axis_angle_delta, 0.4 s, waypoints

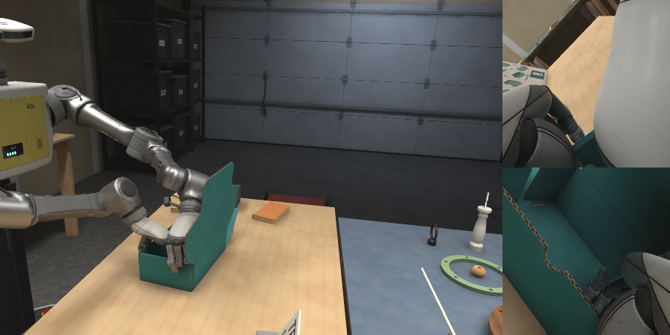R 659 -106 21, -1 -12 -99, 97 25 -4, 61, tips 12 12 134, 25 91 135, 6 87 135, -11 83 131. L 753 -154 58, 15 -15 -98, -7 99 -16, 5, tips 17 -34 122, 19 -65 123, 7 -47 78, -11 -43 70. Base. Camera 1141 -935 601, -25 93 -29, 96 27 4

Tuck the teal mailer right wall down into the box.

right position: -0.2 -0.1 -0.8; rotation: -0.55 0.83 0.11 1.3; gripper: 6.3; thumb: 0.0 -0.1 0.0; index: 0.0 -0.1 0.0; middle: 0.0 0.4 0.0; ring: 0.0 0.9 0.0
left position: 0.0 -0.3 -2.0; rotation: -0.24 0.17 0.96 0.6; gripper: 0.0; thumb: 0.0 -0.5 -0.1; index: 0.0 0.1 0.0; middle: 0.0 0.0 0.0; ring: 0.0 -0.1 -0.1
base: 0.0 0.0 -0.1
